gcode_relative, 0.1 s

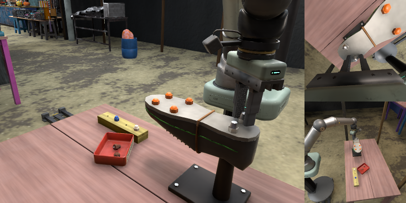R 602 242 217, 0 0 -100, -57 -82 0, 27. Base. Camera 1050 372 430, -71 -59 -40, -64 77 2

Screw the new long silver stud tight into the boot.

G91 G1 X-0.3 Y0.0 Z0.0 A-0.2 B-0.1 C11.6 S26.9
